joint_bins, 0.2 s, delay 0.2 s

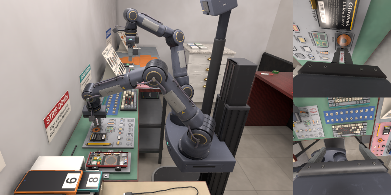R joints -12 11 16 63 -23 114 20, 395 -207 325, 0 0 -100, 0 -100 0, 110. L joints -24 46 -18 72 12 64 96, 562 48 25, 0 -31 -95, 100 -1 0, 13. Torso joints 373. Base. Camera 355 907 604, -5 -90 -44, -100 4 3

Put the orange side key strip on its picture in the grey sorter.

128 128 128 128 128 128 128 255 127 121 125 130 124 134 128 78 128 128 128 128
